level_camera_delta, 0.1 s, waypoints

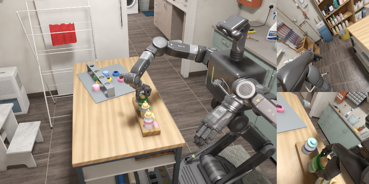R 10 834 1179, -1 100 1, 67 0 74, 49, tips 16 14 125, 25 78 125, 6 79 124, -10 43 56, -22 42 51. L 256 633 635, 0 100 0, 89 0 45, 96, tips 15 12 123, 21 -106 124, 4 -106 125, -13 -107 122, -28 -104 102. Base. Camera 950, -1 55 83, 100 2 0

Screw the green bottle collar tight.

R502516498499587499486t504550481i497474494m499474492r500500500l500500500 L499500500500501500500 B500501500
